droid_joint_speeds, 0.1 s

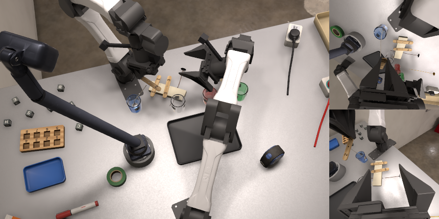R joints 50 62 34 90 30 82, 245 178 140, -69 52 -50, 59 81 2, 75. L joints 62 -37 117 84 83 11, 90 182 172, 2 -29 -96, 78 60 -17, 14. Camera -25 -482 1280, 11 42 -90, 92 -39 -6

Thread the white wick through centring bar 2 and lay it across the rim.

[0.00, 0.00, 0.00, 0.00, 0.00, 0.00, 0.00, 0.17, -0.07, 0.13, -0.09, 0.06, 0.17, 0.85]
